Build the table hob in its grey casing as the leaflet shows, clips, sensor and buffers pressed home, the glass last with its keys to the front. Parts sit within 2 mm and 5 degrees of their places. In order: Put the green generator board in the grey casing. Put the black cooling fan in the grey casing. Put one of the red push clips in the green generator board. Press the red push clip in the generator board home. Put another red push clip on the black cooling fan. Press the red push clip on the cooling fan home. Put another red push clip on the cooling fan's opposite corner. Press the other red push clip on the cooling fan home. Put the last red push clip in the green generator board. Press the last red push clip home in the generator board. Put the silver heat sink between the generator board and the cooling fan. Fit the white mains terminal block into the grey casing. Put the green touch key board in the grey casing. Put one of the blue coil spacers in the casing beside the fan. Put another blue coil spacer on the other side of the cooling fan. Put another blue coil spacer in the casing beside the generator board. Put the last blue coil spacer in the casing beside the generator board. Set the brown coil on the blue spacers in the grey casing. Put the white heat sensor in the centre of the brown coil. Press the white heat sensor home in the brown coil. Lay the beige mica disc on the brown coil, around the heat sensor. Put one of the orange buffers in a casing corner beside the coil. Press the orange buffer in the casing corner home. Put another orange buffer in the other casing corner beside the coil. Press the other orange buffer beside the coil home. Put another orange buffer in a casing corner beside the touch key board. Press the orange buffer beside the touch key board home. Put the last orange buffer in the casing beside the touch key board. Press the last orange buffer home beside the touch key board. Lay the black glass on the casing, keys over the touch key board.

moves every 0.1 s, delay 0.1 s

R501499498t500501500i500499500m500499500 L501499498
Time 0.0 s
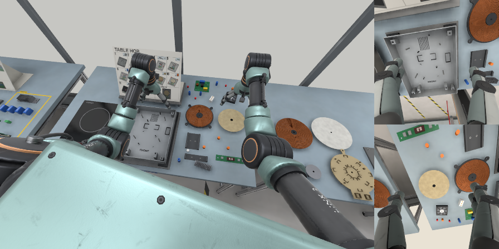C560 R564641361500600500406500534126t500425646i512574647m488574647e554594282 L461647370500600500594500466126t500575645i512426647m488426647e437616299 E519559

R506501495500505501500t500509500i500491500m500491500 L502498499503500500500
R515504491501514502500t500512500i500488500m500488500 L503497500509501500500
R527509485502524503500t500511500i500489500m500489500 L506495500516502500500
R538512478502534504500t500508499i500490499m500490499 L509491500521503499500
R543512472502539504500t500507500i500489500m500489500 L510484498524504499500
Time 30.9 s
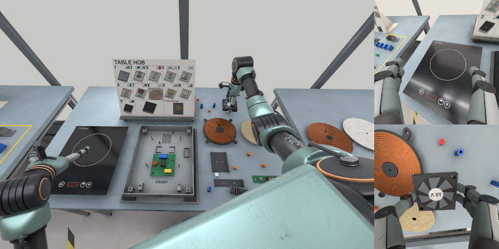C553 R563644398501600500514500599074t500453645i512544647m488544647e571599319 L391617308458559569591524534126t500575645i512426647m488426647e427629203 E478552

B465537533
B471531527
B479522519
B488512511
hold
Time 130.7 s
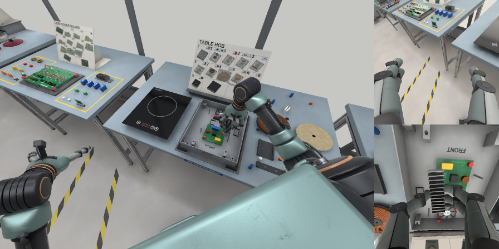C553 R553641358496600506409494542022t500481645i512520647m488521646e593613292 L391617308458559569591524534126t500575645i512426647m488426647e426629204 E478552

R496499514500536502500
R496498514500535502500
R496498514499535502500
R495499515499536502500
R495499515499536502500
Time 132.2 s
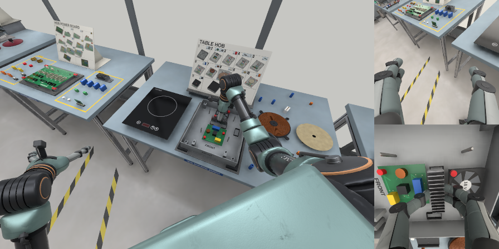C553 R547653378500600500540500592022t500481645i512520646m488521646e570614304 L391617308458559569591524534126t500575645i512426647m488426647e426629204 E478552

hold
R499501499501501500500
R499503499502501500500
R500508499
R500511499
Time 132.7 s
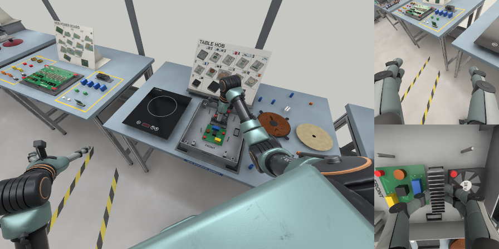C553 R547654378500600502540498591022t500481645i512520646m488521646e570615302 L391617308458559569591524534126t500575645i512426647m488426647e427629204 E478552

R500510499
R500506499
R500504499
R500504499500501500500
hold
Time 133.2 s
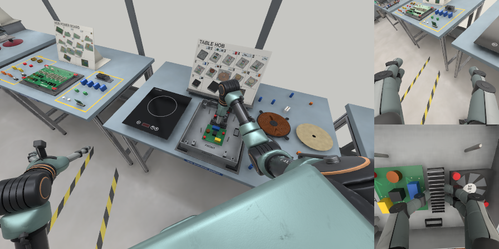C553 R547659378500600502541498591022t500481645i512520646m488521646e570616302 L391617308458559569591524534126t500575645i512426647m488426647e426629204 E478552

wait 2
R500499499
Rt500515495i500487496m500488496
Rt500505499i500495499m500496499
Rt500499500i500501500m500501500
Rt500498500i500502500m500502500
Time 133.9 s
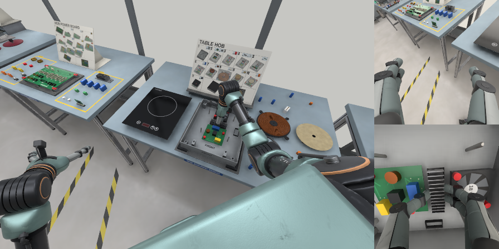C553 R547660378500600502541498591025t500480646i512522647m488522646e570616302 L391617308458559569591524534126t500575645i512426647m488426647e426629204 E478552

Rt500497500i500503500m500503500
Rt500497500i500504500m500504500
Rt500497500m500503500
Ri500501500m500501500
Rt500497499i500501500
hold
Rt500496500
hold
R500498499
R500490498i500502500
R500480498i500501500m500499500
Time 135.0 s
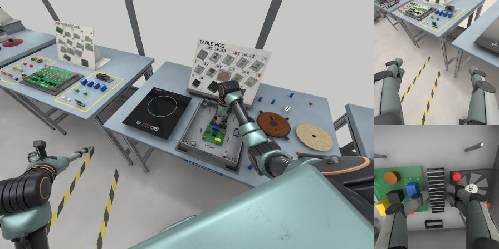C553 R547659378500600502541498591031t500476645i512524646m488525646e570616302 L391617308458559569591524534126t500575645i512426647m488426647e426629204 E478552

R500472499t500497501m500499500
R500469500t500499500m500501500
R500473500
R500481499
R500489499
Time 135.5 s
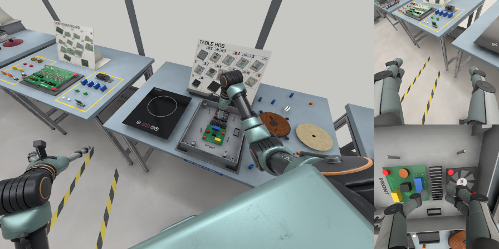C553 R547646378500600502541498591035t500473645i512525646m488525646e571613305 L391617308458559569591524534126t500575645i512426647m488426647e426629204 E478552

hold
hold
B501500499
B505496492
R500499499 B512488480
